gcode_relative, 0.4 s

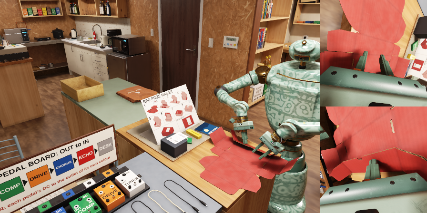R 473 -60 38, 28 47 -84, 9 -88 -47, 0. L 582 86 83, 34 -45 -83, 12 -85 51, 35. Base. Camera 1557 581 814, -53 -74 -42, -81 59 -2

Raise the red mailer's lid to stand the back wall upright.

T1 G91 G1 X0.0 Y0.0 Z0.0 A0.0 B0.0 C0.0 S0.4
T2 G91 G1 X66.1 Y54.3 Z-5.7 A-5.6 B-5.8 C4.6 S35.0
